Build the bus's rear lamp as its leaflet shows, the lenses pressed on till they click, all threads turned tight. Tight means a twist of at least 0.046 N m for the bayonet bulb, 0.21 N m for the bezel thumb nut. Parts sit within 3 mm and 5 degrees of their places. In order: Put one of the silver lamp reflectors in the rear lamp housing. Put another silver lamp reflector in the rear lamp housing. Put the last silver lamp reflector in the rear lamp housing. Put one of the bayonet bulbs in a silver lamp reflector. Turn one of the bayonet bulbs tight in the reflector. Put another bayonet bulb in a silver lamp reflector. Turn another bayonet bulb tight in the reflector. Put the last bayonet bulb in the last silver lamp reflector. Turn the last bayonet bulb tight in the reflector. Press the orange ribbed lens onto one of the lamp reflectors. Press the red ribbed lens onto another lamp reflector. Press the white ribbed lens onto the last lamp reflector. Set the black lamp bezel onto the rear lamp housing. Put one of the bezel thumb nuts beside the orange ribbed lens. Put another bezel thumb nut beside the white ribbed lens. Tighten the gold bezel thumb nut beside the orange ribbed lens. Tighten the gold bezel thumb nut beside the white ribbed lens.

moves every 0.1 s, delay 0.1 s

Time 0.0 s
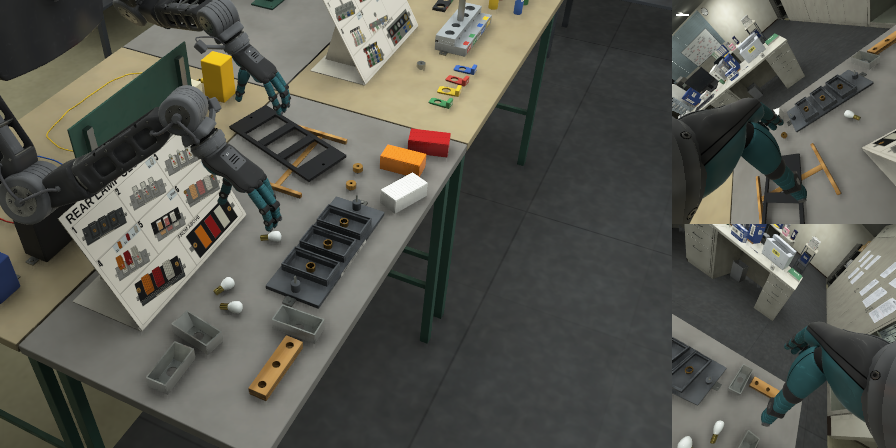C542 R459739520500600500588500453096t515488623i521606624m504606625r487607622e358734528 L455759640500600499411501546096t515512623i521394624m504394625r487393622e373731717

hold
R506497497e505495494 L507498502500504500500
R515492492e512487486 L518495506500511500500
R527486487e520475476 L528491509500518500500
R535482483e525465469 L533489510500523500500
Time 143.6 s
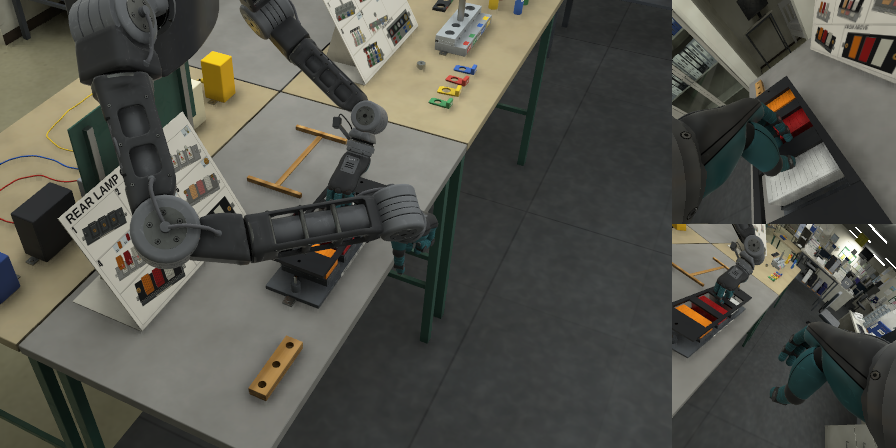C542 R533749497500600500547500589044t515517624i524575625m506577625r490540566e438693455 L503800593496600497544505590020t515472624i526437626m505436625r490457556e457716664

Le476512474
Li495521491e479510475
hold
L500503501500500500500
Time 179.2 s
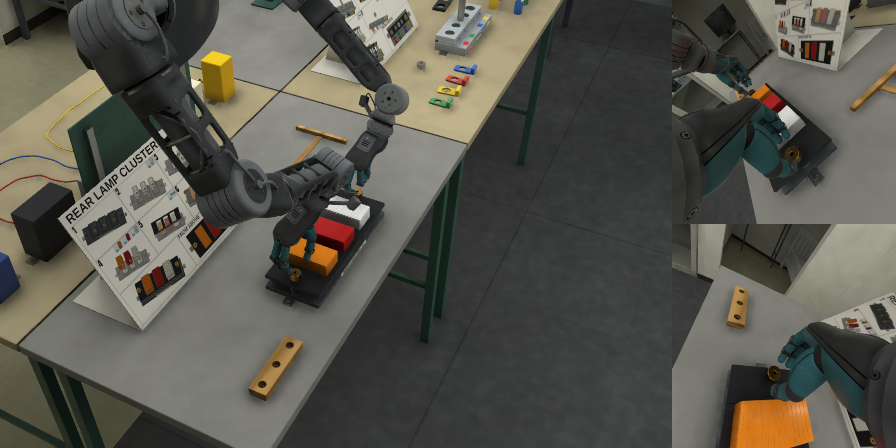C542 R479799545500600500418500442036t515521625i524572625m506572625r490540566e457710496 L514799614499600501554500584036t515479624i524428625m507427625r490460566e474701680

L499500500499471500500
L500500500499470500500e484494516
L500500500500470500500
L500500500500470499500
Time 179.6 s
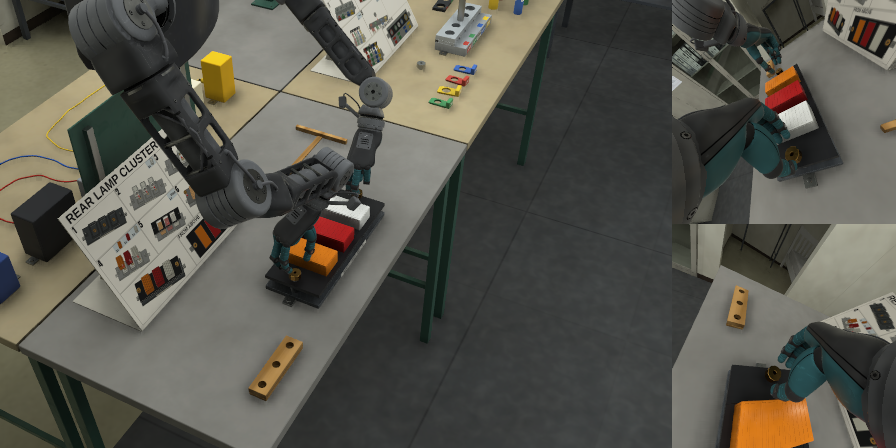C542 R479799545500600500418500442036t515521625i524572625m506572625r490540566e457710496 L514799614499600500515500599036t515479624i524428625m507427625r490460566e468699687

L500500499500470500500
L500500500500470500500
L501500500500470500500
L499500499500470499500
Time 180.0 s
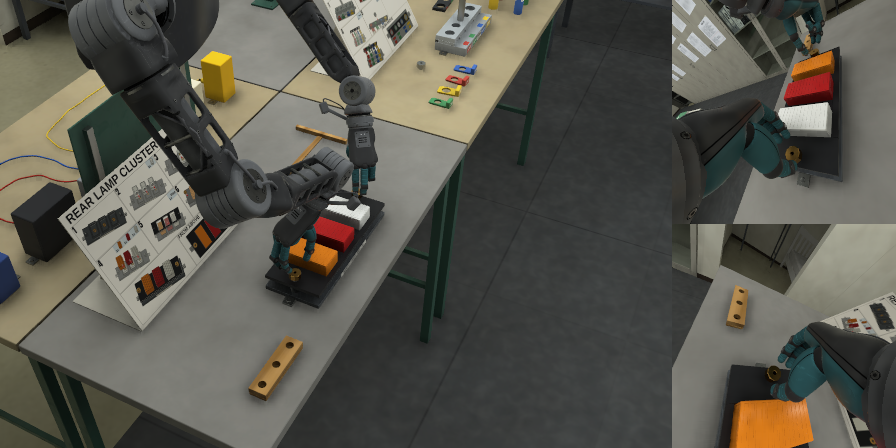C542 R479799545500600500418500442036t515521625i524572625m506572625r490540566e457710496 L514799614499600500473500596036t515479624i524428625m507427625r490460566e461698691

L500499498500470500500
L500499498500470500500e445523481
L501500500500470500500
L500501502501471500500
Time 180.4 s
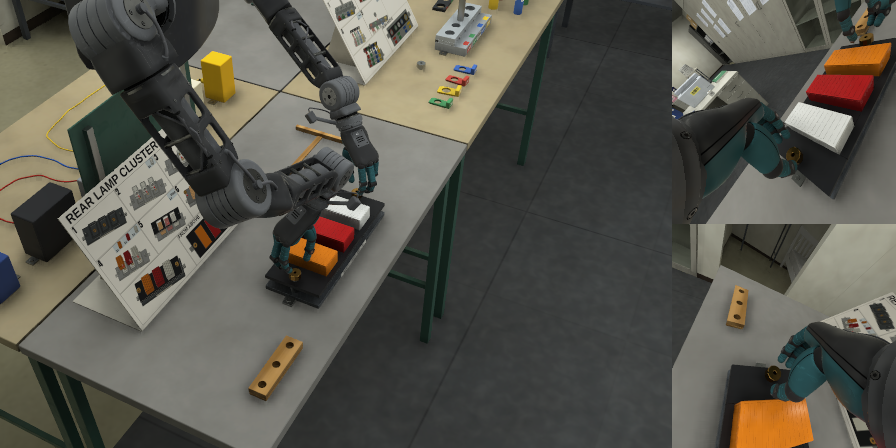C542 R479799545500600500418500442036t515521625i524572625m506572625r490540566e457710496 L514798613500600499437501577036t515479624i524428625m507427625r490460566e441706684

L500501502501476500500
L500500502501482500500
L500500501501489500500
hold
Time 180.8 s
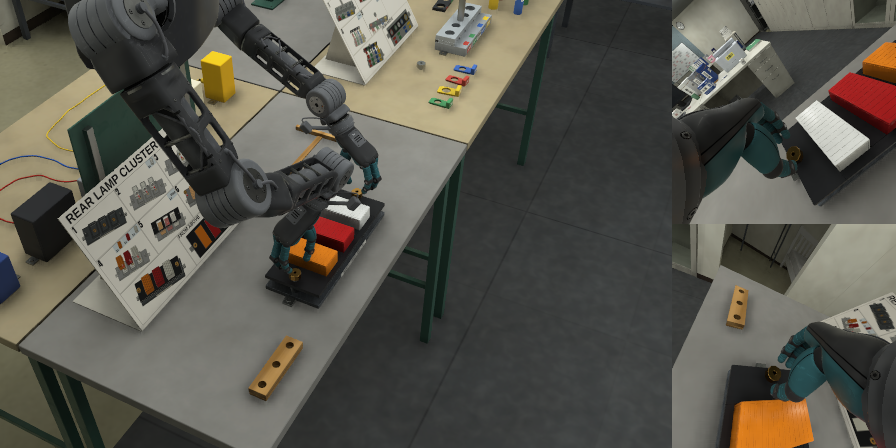C542 R479799545500600500418500442036t515521625i524572625m506572625r490540566e457710497 L514799614500600499416500555036t515479624i524428625m507427625r490460566e427711673

hold
hold
hold
hold
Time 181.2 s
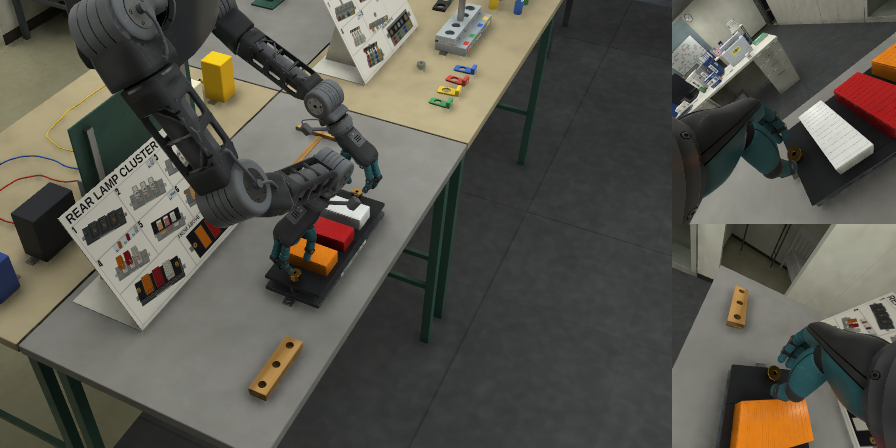C542 R479799545500600500418500442036t515521625i524572625m506572625r490540566e457710497 L514799614500600499415500553036t515479624i524428625m507427625r490460566e426711672

hold
R498505497 L499507499
R495511494 L499513499500501500500
R495515494 L499516498
R498514497 L500513499
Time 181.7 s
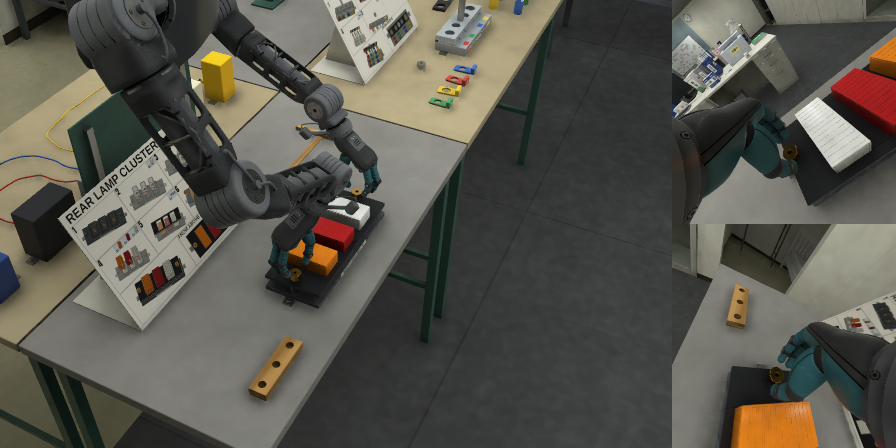C542 R478802543500600500418500442036t515521625i524572625m506572625r490540566e456710497 L514803613500600499416500554036t515479624i524428625m507427625r490460566e428712671

R500509500 L500508500
hold
hold
L500500500
Rt500506500i500496500m500495500 Lt500495500i500505500m500504500
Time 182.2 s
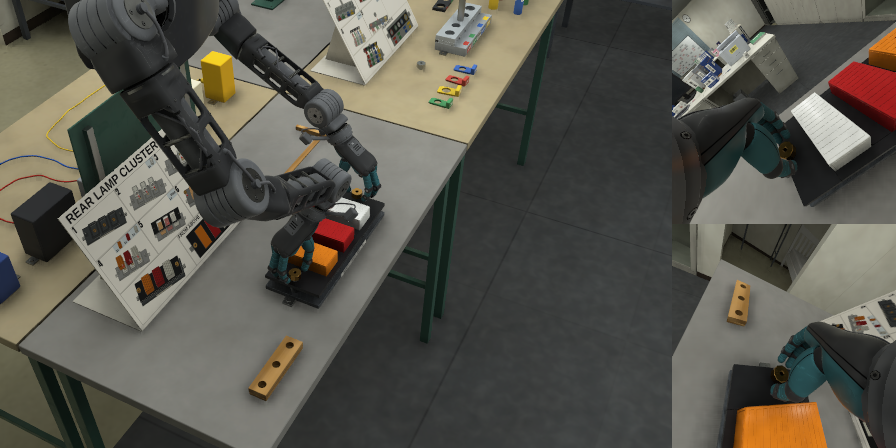C542 R478805543500600500418500442036t515521625i524572625m506572625r490540566e456711498 L514805613500600500416500554036t515479624i524428625m507427625r490460566e428713670

R500501500 L500501500
Ri500496500m500495500 Lt500495500i500505500m500504500
R500501500t500505500i500496500m500495500 L500501500t500496500i500505500m500504500
R500501500t500505500i500496500m500495500 L500501500t500496500i500505500m500504500
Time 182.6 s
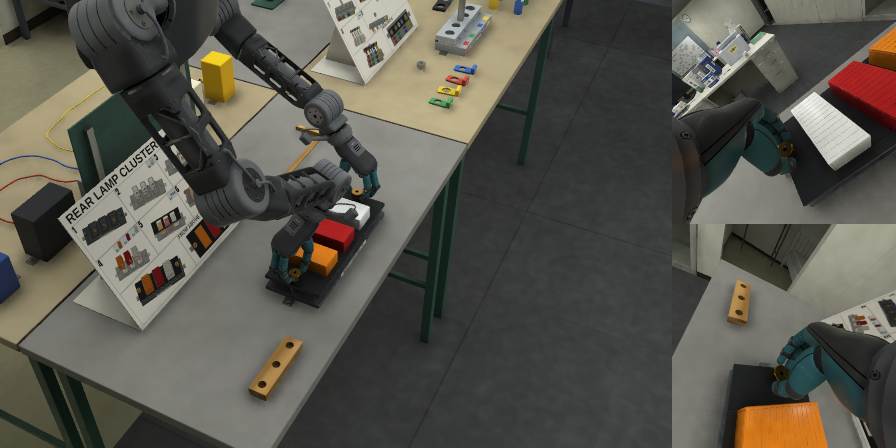C542 R478805543500600500418500442025t515527625i524568625m506566626r490540566e456711498 L514805613500600500416500554026t515474624i524434625m507432625r490460566e428713670

Rt500499500i500496500m500495500 Lt500501500i500505500m500504500
Ri500495500m500500499 Li500501500m500505500
Rt500506499i500499500m500497499 Lt500498500i500501500m499500500
R500501500500502500500t501516496i499496499m500494498r500500497 L500501500500503500500t501488498i499504499m499502499r500500499
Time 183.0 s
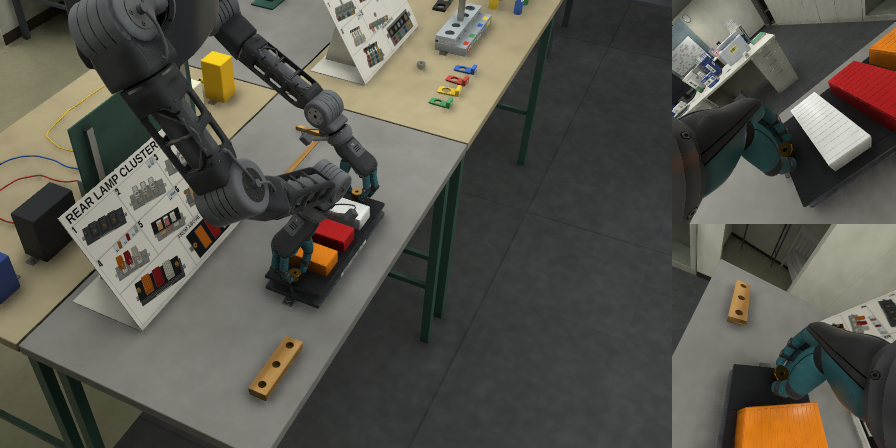C542 R478805543500600500418500442023t515526625i524564626m506564625r490540566e456711498 L514805613500600499416500554024t515475625i524436626m507436625r490460566e428713670

R500501500500511500500t502522493i499494497m500491496 L500500499500512500500t501482496i499507498m499505498r500500497
R500500500500521500500t501517495i499494498m500492497r500500497e491505497 L500500498500523499500t501483495m500506497
R500500500500526501500t501518495i499493498m499491497r500500497 L500500498499529499500t501482494i499508497m500507497r500500497
R499500500500527501500t501515495i499494498m499492497r500500497 L500500497499530500500t501480493i499509497m500507497r500500497
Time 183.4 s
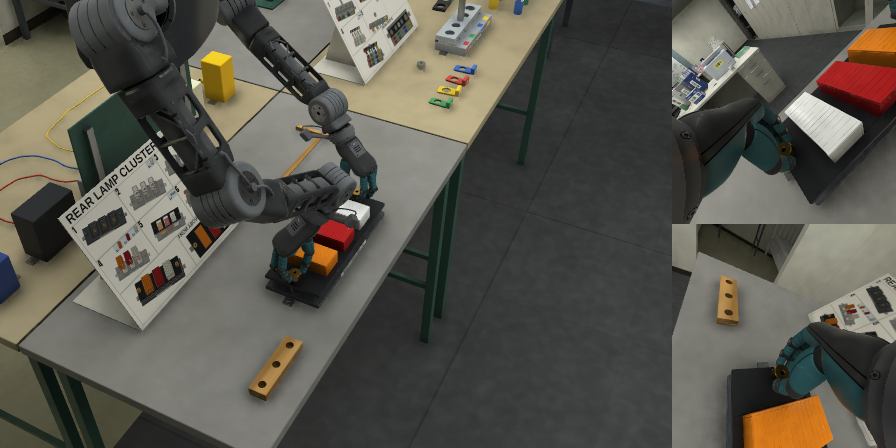C542 R478805543500600500407500463020t515529624i524564625m506564625r490540563e453712497 L514805613501600500433500574020t515472624i523438625m506436624r490460563e443708682

R499500500500528500500t501517495r500500497 L500500497499530501500t502478493m500508497
R499500500500528500500t502520494i498492498m500491496r500500497 L499500498499530501500r500500497e563473513
R499500500500527500500t502522493i498491498m500490496 L500500499499529500500m500507498r500499497
R499500500500526500500r500501497 L499500499499529500500
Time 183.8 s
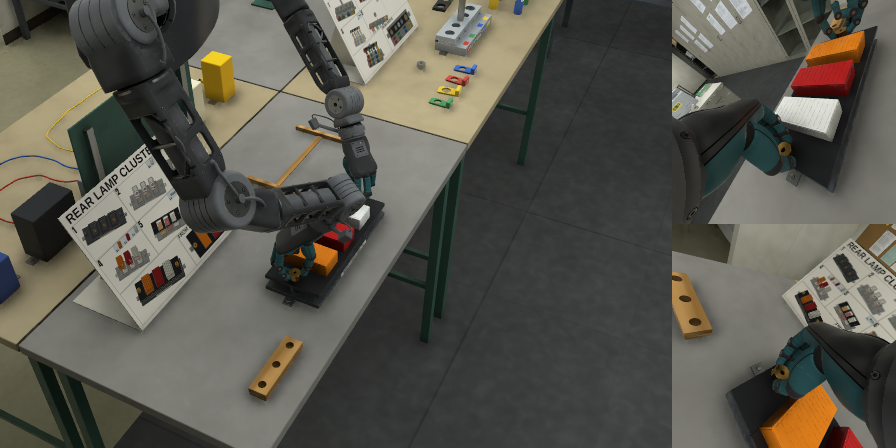C542 R478805543500600500400500501020t515529624i524564625m506563625r490540559e449713494 L514806614500600500467500595019t516472624i524439625m506437624r490459559e467698688

R499500500500526500500i499491497 L500499498499529500500
R499500500500532500500 L499500498499535500500t500479493r500499498
R499500501500541500500t502519494i499493498m500492497r500501499 L499500497499544500500
R499500501501547500500t502521493i498492497m500491496 L499500497500552500500
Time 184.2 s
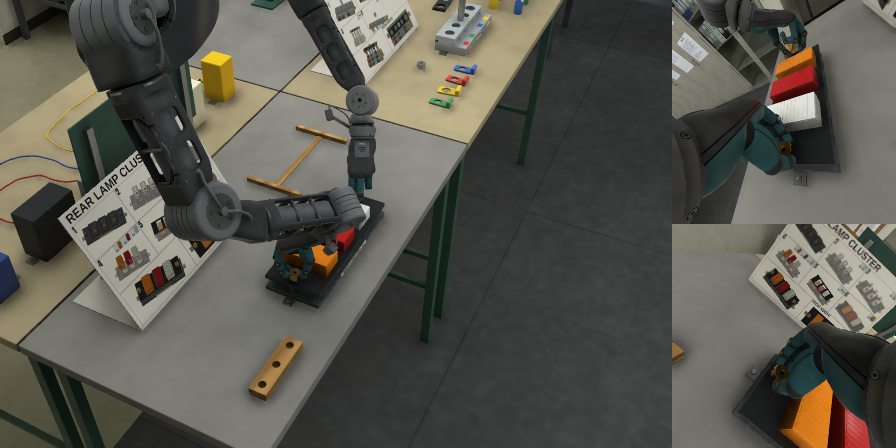C542 R478805543500600499411500545020t515529624i524564625m506563625r490541557e441714488 L514806614501600500516500599019t516471624i524438625m506436625r490458557e474698684

R499500501501549500500t502522492m499490496r500501499 L499500497500554500500
R499500501500550500500r500501499e454504485 L499499497500555501500
R499500501500550500500t502522493 L498500497500555501500
R499500501500550500500 L498500497500555500500
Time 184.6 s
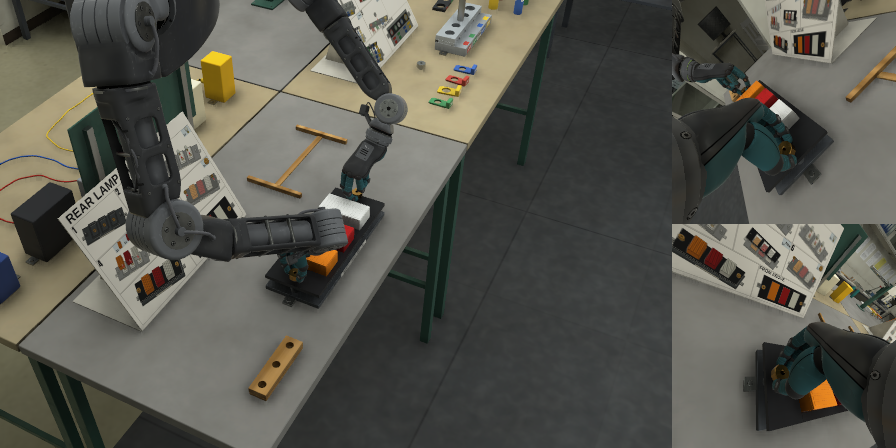C542 R478805543500600499461500592019t515529624i523564625m506563625r490543556e424716481 L514806614500600500579500561019t517472624i524438625m506437625r490458556e486701671

R499500501500550500500 L499499497500555500500t497479493i498509497r500499499e526499463
R500500502500550499500 L499499498500555500500
R500500501500550499500 L499499498501554500500
R500500501500544499500 L499499497501548500500
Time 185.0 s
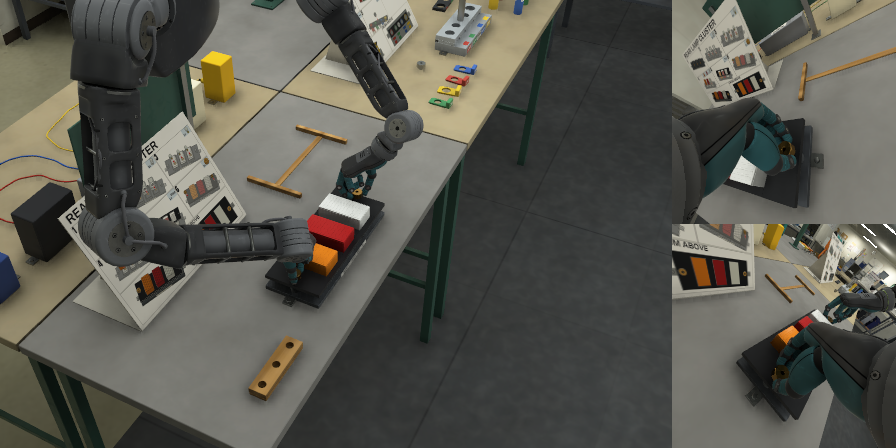C542 R478805543499600500529501596019t515529624i523564625m505563625r490543556e405715482 L514806614501600499600499491019t516472624i524438625m506437625r490457555e494700658

R500500501500535499500 L499499497501538500500
R500500501500522499500 L498499498500524501500
L498499498500511501500
hold
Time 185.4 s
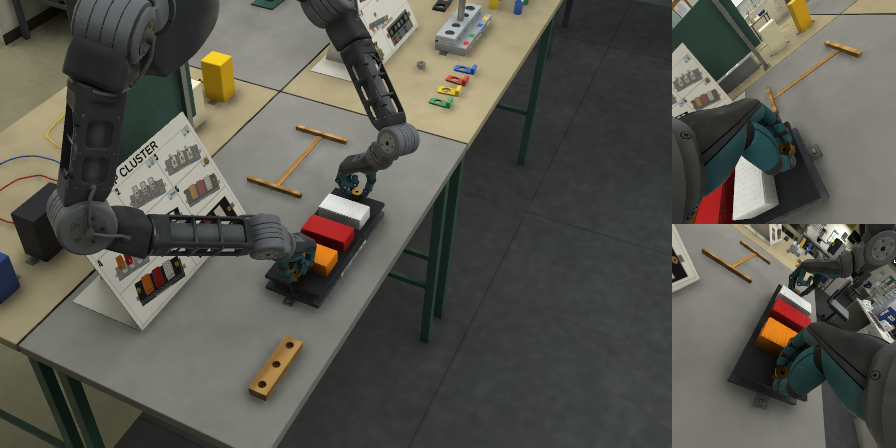C542 R478805543500600500560500580019t515529624i523564625m505563625r490543556e394715489 L514806614500600500589500455019t516472624i524438625m506436625r490457555e497700653

R500500501500500500500
Rt502519494i499493498m500492497 Lt497480493m500508496
R501498501t501509498i500497499m500496499 Lt498490498i499504499m500504499
R501496500t500499500i500501500m500501500 L498498498t500501500i500499500m500499500
R501493500t500498500i500502500m500502500 L498496499t500502500i500497500m500498500
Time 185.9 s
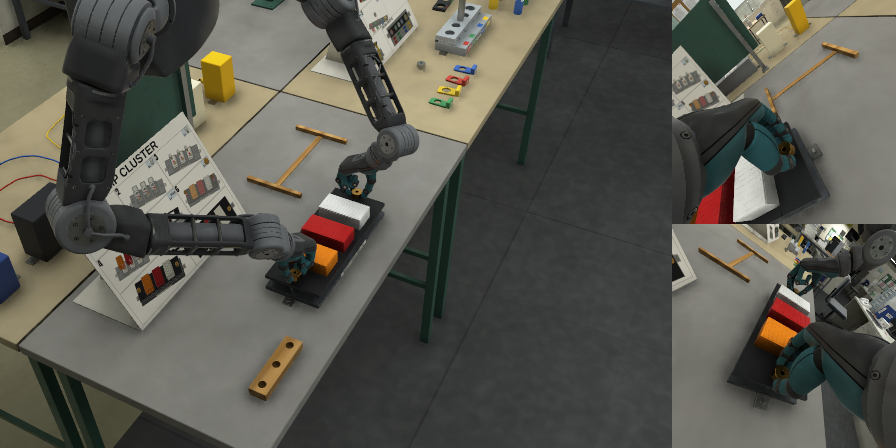C542 R478805543500600500560500580021t515528625i524564625m505563625r490543556e394715489 L514806614500600500589500455020t516472624i524438625m506436625r490457555e497700653

R501490500t500496500i500504500m500504500 L499494499t500504500i500496500m500495500
R500491500500493500500i500504500m500504500 L500492499500492500500t499504499i500493500m500494500r500501503
R499495500500481500500t500497500i500502500m500505500r500499502 L500491499500480500500r500501505e499495513
R500497499500466499500i500501501r500499505 L500493499500465500500t499501500r500501506e495497520
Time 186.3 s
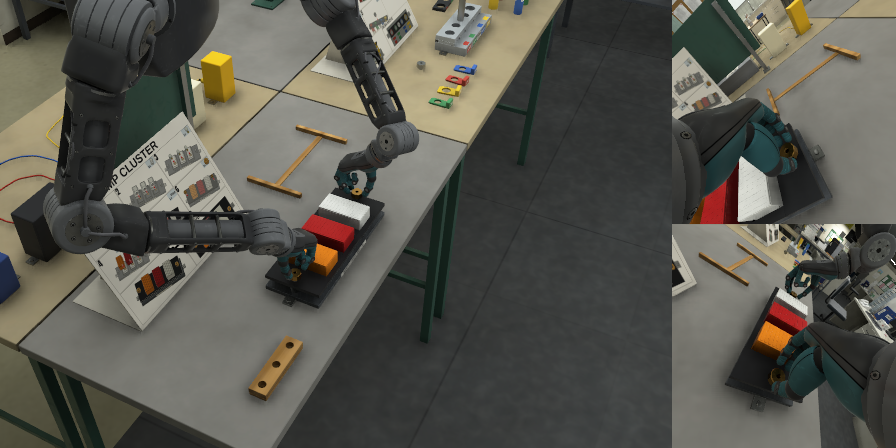C542 R478802543500600500554500584029t515524625i524568625m505567625r490543556e396715485 L513803614500600500592500462031t516477624i524432625m506431625r490458557e497699656

R500499500500453500500i500501501m501502500r500497506 L500496499500453500500r500501505e489499526
R500500500500446500500r500498506e556501486 L499500500500445500500r500501505
R500500500501444500500i500501500r500499505 L499500500500443500500m501500500r500501504
R499500501501444501500r500500504 L500500500499442500500r500501503
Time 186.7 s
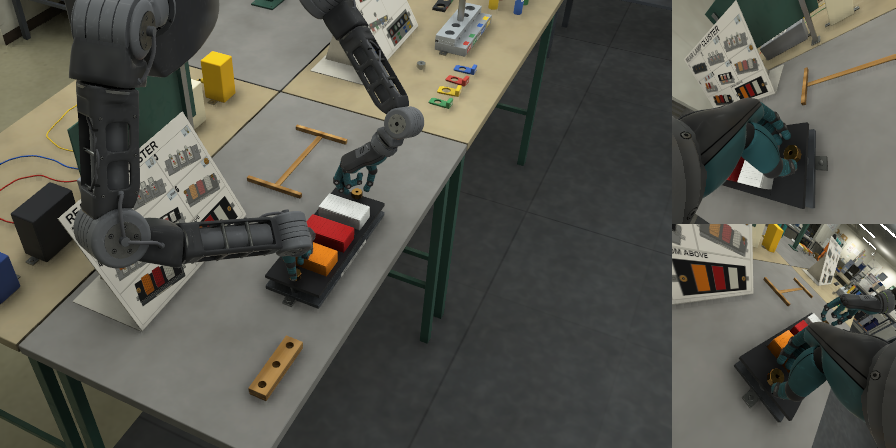C542 R478801543501600500492500600031t515523625i524569626m506570625r490540563e417714478 L514801613500600500596500527033t515478624i524429625m506429625r490459564e490699668

R500500500500443501500 L500501500499442500500
R500500501500443500500 L500501500499442500500e470495538
R500500500500444500500 L499500500499442500500
R500500499500448501500 L499500499499446500500
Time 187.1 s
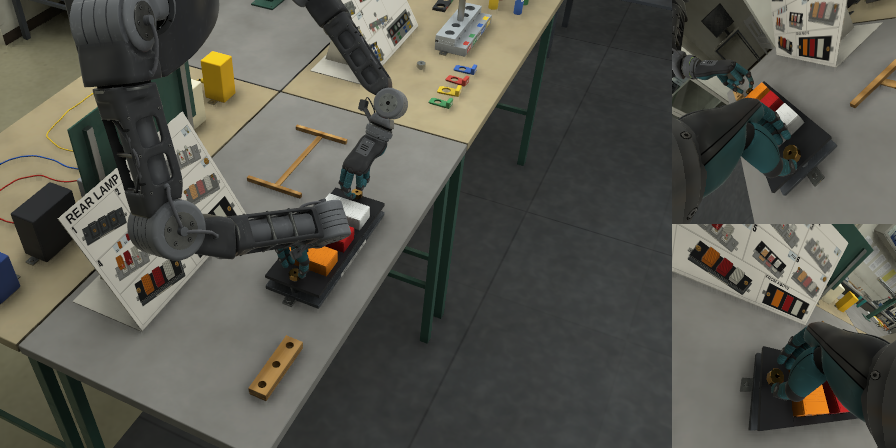C542 R478801543501600501424500565032t515523625i524570625m506570625r490540566e437714483 L514802613500600500547500588033t515478624i524429625m507429625r490460566e479697683

R500499500499453501500 L499500499499452500500
R500500500499458500500 L501500499500457500500e474499516
R500500500500462500500 L500500500500461500500e466506510
R500500500500465500500 L499500498500464500500e454516502
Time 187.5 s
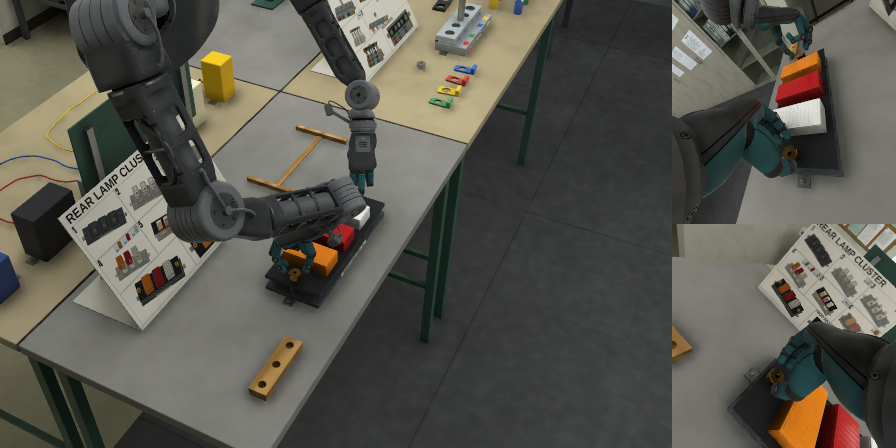C542 R478801543501600500400501506032t515523625i524570625m506570625r490540566e449712490 L514801614499600500482499598033t515478624i524429625m507429625r490460566e467696690

R499500500500467500500 L499500498500466499500e443523494
R500501500499466500500 L500501499500464499500
R500503500499462500500 L501503501500460499500
R500504500500459500500 L501505503501456499500e419532446
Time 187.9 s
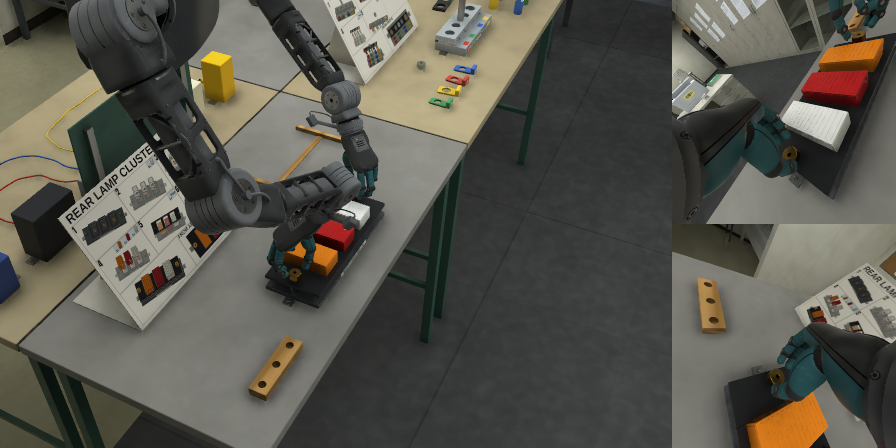C542 R478801543500600500409500458032t515523625i524570625m506570625r490540566e455711495 L514801613499600499438501578033t515478624i524429625m507429625r490460566e442707683

R499506499500462500500 L500508504502459500500e429527436
R500508499500468500500 L499509502502466500500
R501507501500480500500 L500508502502479500500
hold
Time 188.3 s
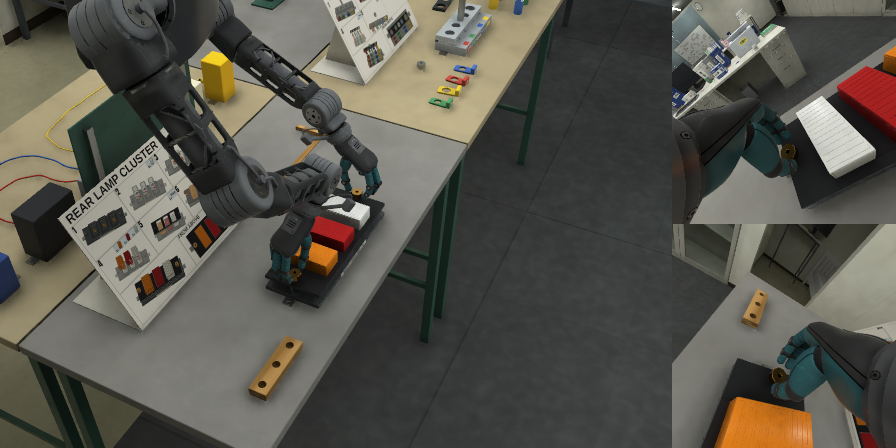C542 R478804543500600500441500419032t515523625i524570625m506570625r490540566e459709499 L514804613500600499407500537033t515478624i524429625m507429625r490460566e421715660

L500501501501498499500
hold
hold
Rt500504500i500496500m500496500 Lt500496500i500503500m500504500
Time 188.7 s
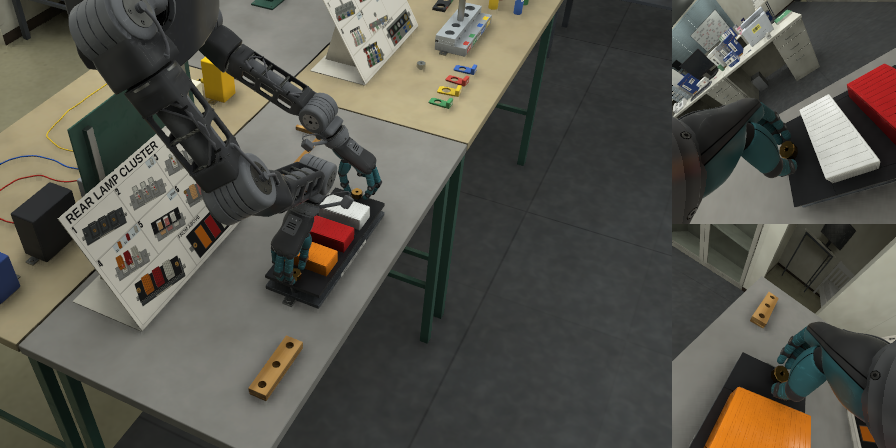C542 R478805543500600500443500418032t515523625i524570625m506570625r490540566e459709499 L514805614500600500406500533033t515478624i524429625m507429625r490460566e419715658

R500501500t500506500i500495500m500495500 L500501500t500495500i500504500m500505500
R500502500i500495500m500495500 L500502500t500495500i500505500m500505500
Rt500505500i500495500m500495500 Lt500495500i500505500m500505500
Rt500500499i500495500m500497500 Lt500501500i500505500m500505500
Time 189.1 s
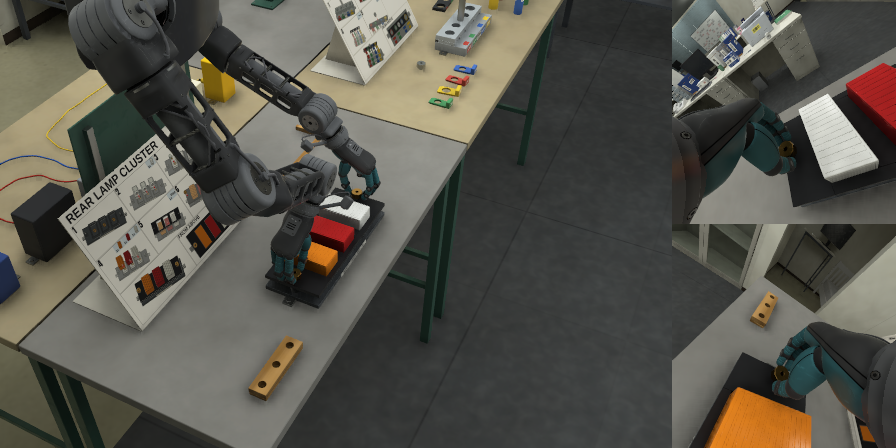C542 R478805543500600500443500418023t515527625i524565626m506565626r490540566e459709499 L514805614500600500406500533024t515474625i524434625m507434625r490460566e420716658

R500501500500502500500t500504499i500498499m500498499 L500500499500502500500t500501500i500505500m500505500
R500501500500512500500t501513496i499495498m500495497r500500498 L500501499500513500500t500494499i499501500m500502499
R500500501500523500500t502522494i499492497m499492496r500500497 L500501499500525500500t501485497i499503499m499504498r500500498
R500500501500531500500t503523493i498491497m499491496e489506497 L500501500500533500500t502479494i499505498m499506496r500500497e553483557
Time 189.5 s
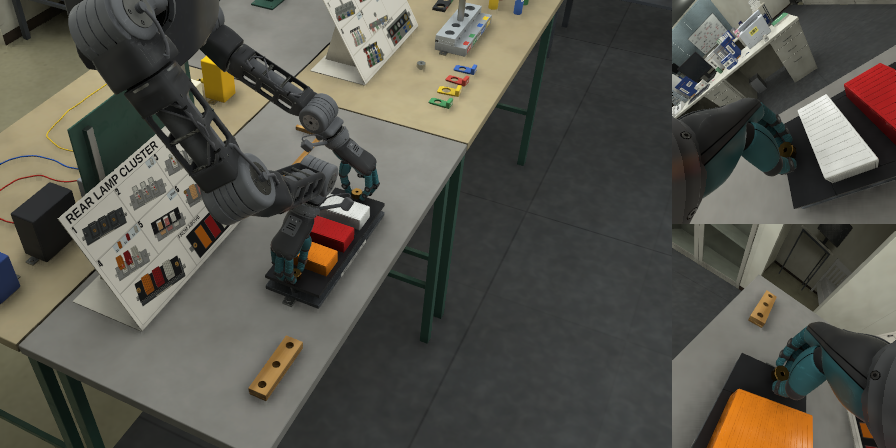C542 R478805543500600500434500425021t514528624i524563625m507564625r490540565e458710499 L514805613500600500410500544022t515475625i524437626m507437626r490460566e427714668

R500500500500535500500m499490496r500500497 L500500498499536500500t501479494i499507498m499508497
R499500500500536500500i498490497r500500497 L499500497499537500500t501477492i499508497m500509496r500500497
R499500500500533500500 L500500498499535500500r500500497e576468533
R499500500500529500500r500500497 L499500498499531501500
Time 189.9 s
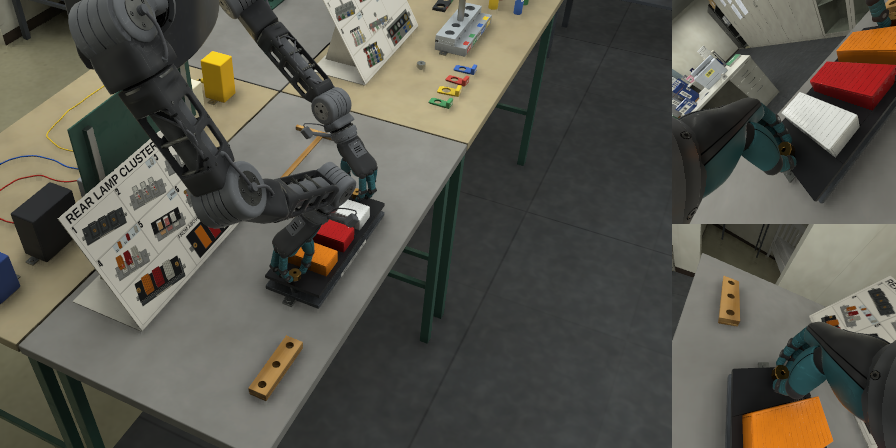C542 R478805543500600500407500464019t515529624i524564625m506563625r490540561e453712496 L514806613501600501442500581019t516472624i523439625m506437625r490460562e454703686

R499500500500527501500 L499500499499529501500t500478493i499506498r500500497
R499500500500527500500m500491497r500501497 L500500499499529501500e540485499
R499500500500531500500 L500500499499533500500r500499497
R499500500500536500500 L499500498499538500500
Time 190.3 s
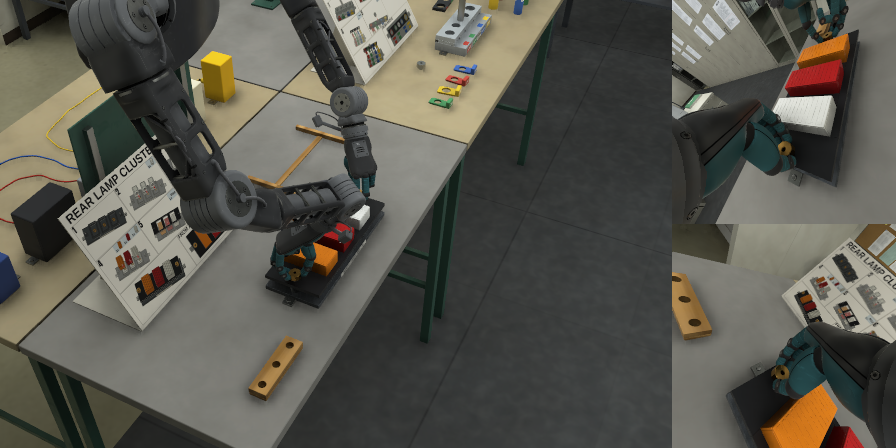C542 R478805543500600500400500502019t515529624i524564625m506563625r490541558e448713492 L514806614500600501478499598019t516472624i524438625m506437625r490460559e471697687

R500500500501540500500t502521493r500501499 L500499498499542500500
R499500501501546500500 L500500498499548500500m500510496r500499499
R499500501500552500500e458506481 L500500498499554500500
R500500501500555500500r500501499 L499499498500558500500
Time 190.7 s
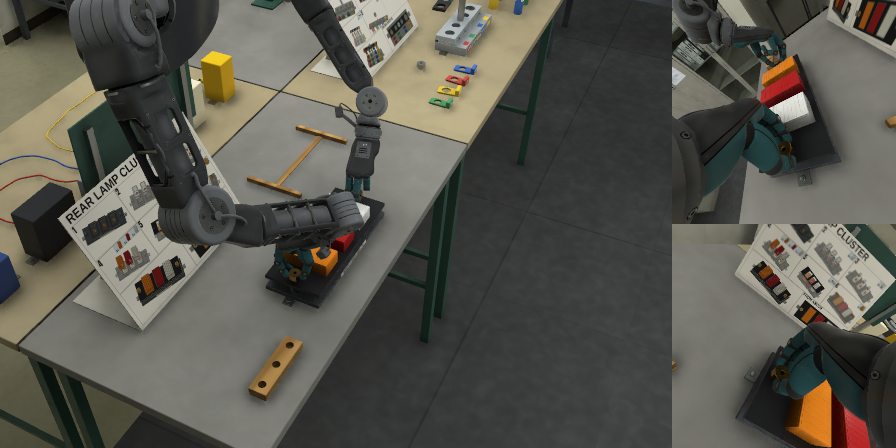C542 R478805543500600500419500559019t515529624i524563625m506563625r490542556e436715485 L514806614501600500539500592019t516472624i524438625m506437625r490458557e479700679

R500500501500556500500 L499500498500559500500t498479493r500499499
R500500501500556500500 L499500498501559500500e531502458
R500500501500556500500 L499499498501559500500
R500500501500556499500 L499499498501559500500
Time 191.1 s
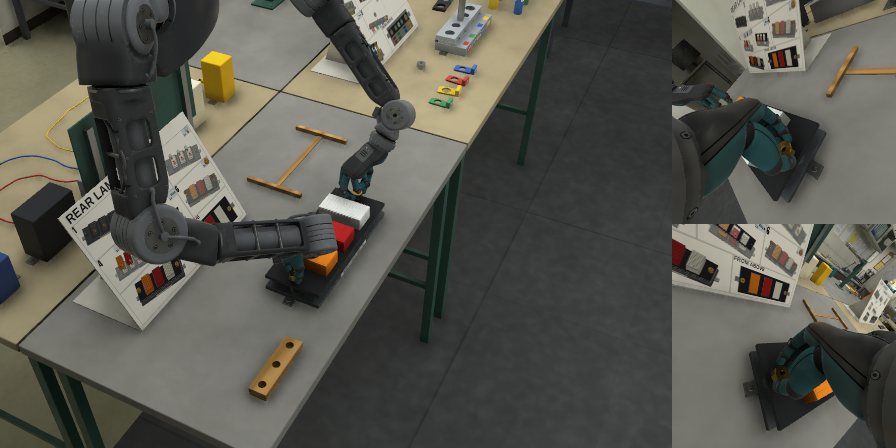C542 R478805543499600499485500599019t515529624i524563625m506563625r490543556e415715480 L514806614501600499593499536019t516471624i524437625m506436625r490457556e491700664

R500500501500554499500e443500515 L499499499501557501500
R501500500500545499500 L499499499501548501500
R501500501500533499500 L499499499500535500500
R501500501499518499500 L499499499500520500500
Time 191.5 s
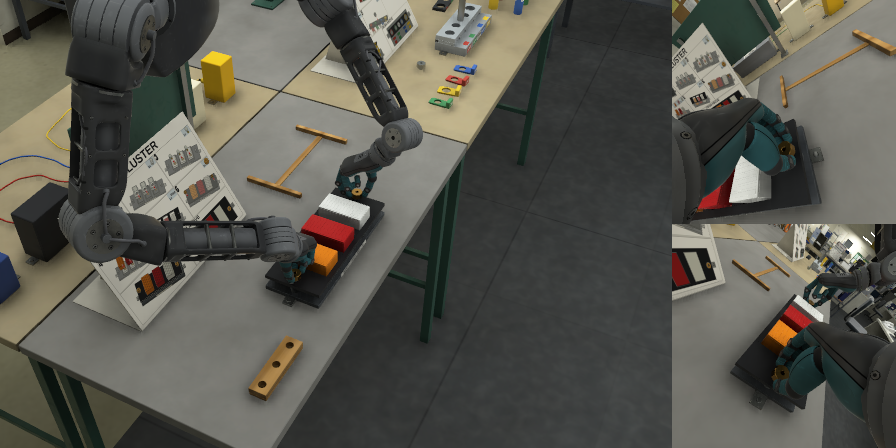C542 R478805543499600501551500586019t515529624i524563625m506563625r490543556e396715487 L514806614500600500594500466019t516472624i524438625m507436625r490457556e496700654

hold
hold
hold
R501498500t501511497i499495498m500496498 Lt499489497i499504499m500505498
R500495500t499500500i500499500m500499500 L499498499t500499500i500500501m500501500
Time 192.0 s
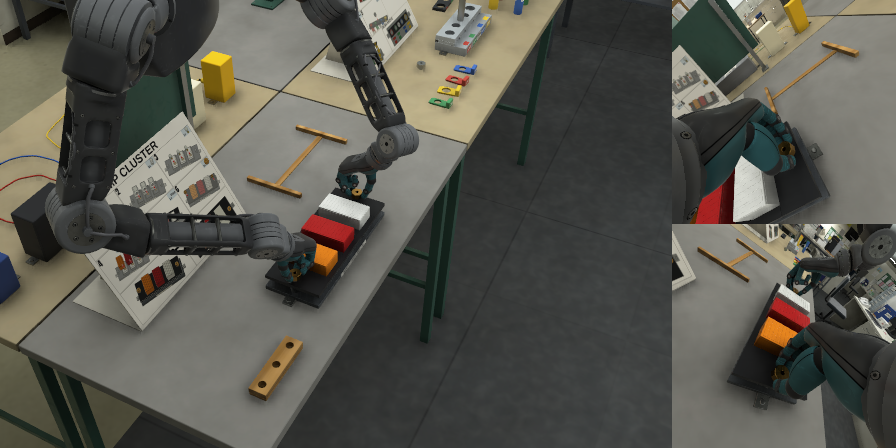C542 R478805543500600500560500580019t515529624i524563625m506563625r490543556e393715489 L514806614500600500589500455020t516472624i524438625m507436625r490457556e496700653

R500491500t500498500i500502500m500502500 L499495499t500502500i500498500m500498500
R501489500500498500500t500496500i500504500m500503500 L499492499500498500500t500503500i500496500m500496500
R500492500500488500500t500495500i500505500m500506500r500499503 L500490498500488500500t500504499i500493499m500493499r500501502
R500496500500475500500t500496500r500499505 L500491499500475500500t499504500i500494500m500495500r500501505e498496515
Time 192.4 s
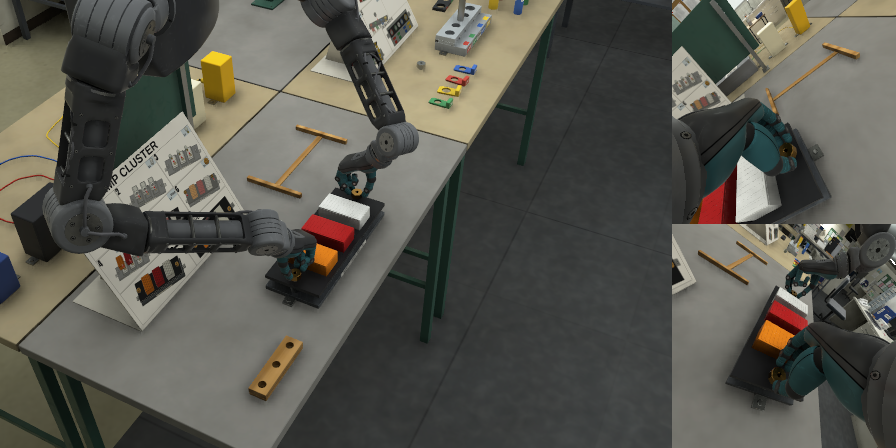C542 R478802543500600500558500581025t515526624i524567625m506566625r490543556e394715487 L514804614500600500590500457026t516475624i524435625m507433625r490457556e496699656

R500499500500460500500r500499505 L500494499500460500500t499502500r500501505e493498522
R500500501501449500500r500499506 L500498499500449500500r500501506e486500528
R499500500501444500500r500499505 L499501500500443501500t500499500r500501505
R499500500501443500500r500499504 L499500500499442501500r500501504
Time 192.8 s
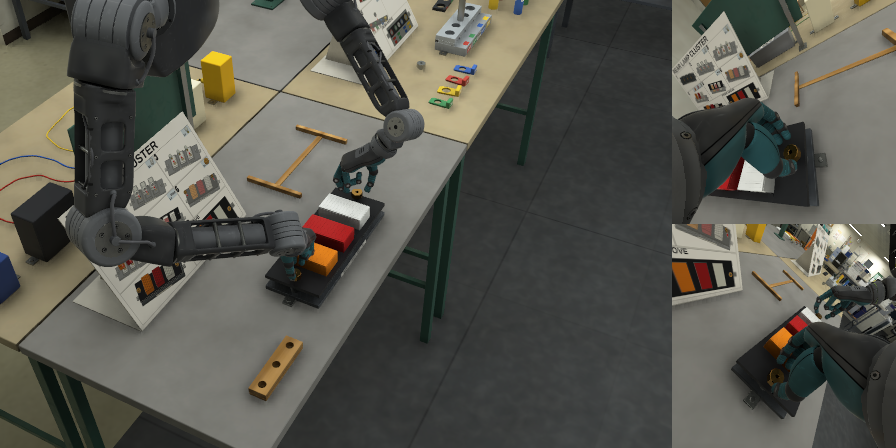C542 R478801543501600500504500600032t514523624i524569625m506570626r490541562e414714477 L514802614500600500599499515033t515478624i524430625m507429625r490459562e492699666

R500500501500443501500t501500500 L499500500499442500500r500501503
R500500501500443501500r500500501 L500500500500442500500e471495539
R500499500500443501500r500500501 L500501499500442500500
R499500500500444501500 L500500499499443500500
